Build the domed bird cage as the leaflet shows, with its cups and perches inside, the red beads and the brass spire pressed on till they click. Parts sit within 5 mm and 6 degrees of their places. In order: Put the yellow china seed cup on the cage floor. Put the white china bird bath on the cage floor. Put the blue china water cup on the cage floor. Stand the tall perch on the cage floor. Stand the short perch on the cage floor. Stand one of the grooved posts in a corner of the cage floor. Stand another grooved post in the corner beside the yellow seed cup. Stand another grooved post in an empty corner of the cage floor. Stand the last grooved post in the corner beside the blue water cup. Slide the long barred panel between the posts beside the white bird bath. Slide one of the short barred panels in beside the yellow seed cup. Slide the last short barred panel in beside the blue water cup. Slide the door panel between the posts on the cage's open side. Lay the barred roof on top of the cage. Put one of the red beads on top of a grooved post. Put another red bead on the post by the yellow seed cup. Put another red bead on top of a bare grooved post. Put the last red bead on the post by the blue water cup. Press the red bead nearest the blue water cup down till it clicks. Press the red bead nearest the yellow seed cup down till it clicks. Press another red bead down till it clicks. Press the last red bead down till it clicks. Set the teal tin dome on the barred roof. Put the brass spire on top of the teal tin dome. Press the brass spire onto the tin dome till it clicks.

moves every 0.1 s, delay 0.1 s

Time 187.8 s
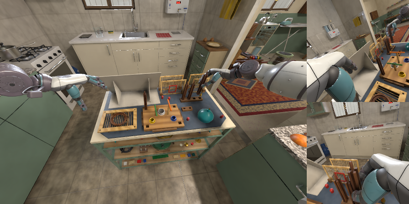C546 R587605399437577492487499599015t521540653i530574655m506576654e666543273 L425587345526595514455525415119t521514652i530370654m506370654e335540221 E486546

R461480469
R457483470499501501500
R456485471
R456487471
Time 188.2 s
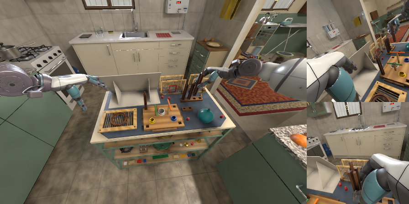C546 R572596386437577493489500599015t521540653i530574655m506576654e669541266 L425587345526595514455525415119t521514652i530370654m506370654e335540221 E486546

R455489471499501501500
R454490472
R453492473
R453496473499500500500
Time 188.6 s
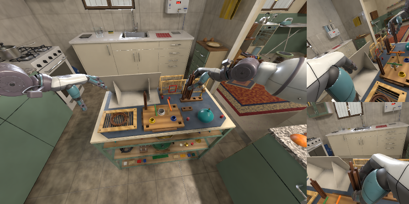C546 R552591373436577494491500600015t521540653i530574655m506576654e669541267 L425587345526595514455525415119t521514652i530370654m506370654e335540221 E486546

R452500473e492503521
R453504473499501501500e490503523
R453506473e488505526
R453511474
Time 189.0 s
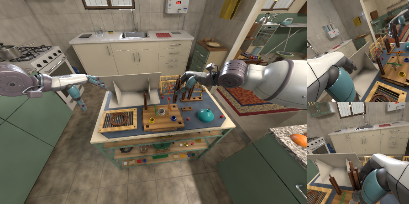C546 R532591362436576494491501600015t521540653i530574655m506576654e666542275 L425587345526596514455525415119t521514652i530370654m506370654e335540221 E486546

R454514475
R455519476t503516495
R456522477
R457526478e473521537
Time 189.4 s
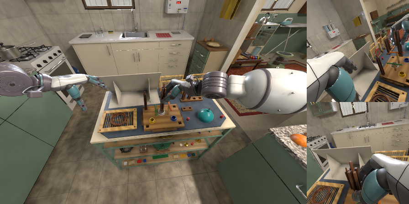C546 R512597351435576494492501600015t521540653i530574655m506576654e658548289 L425587345526596514455525415119t521514652i530370654m506370654e335540221 E486546

R460530479
R467535483
R476538487
R488534493
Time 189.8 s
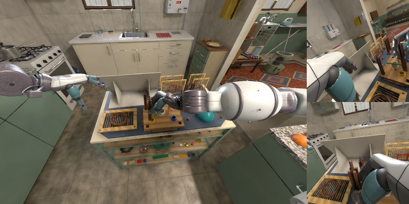C546 R495609342435576493492501600015t522540653i530574655m506576654e647558303 L425587345526596514455525415119t521514652i530370654m506370654e335540221 E486546

R496525497e495512502
R500513499
R501504500500500499500
hold
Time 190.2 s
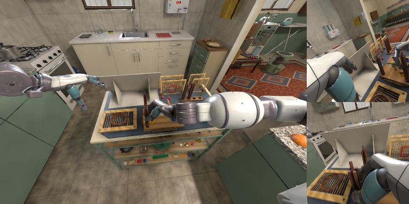C546 R491620340435576493492501600015t522540653i530574655m506576654e643565305 L425587345526596514455525415119t521514652i530370654m506370654e335540221 E486546

hold
R500504500501500500500
R500507499502501500500
R500509499
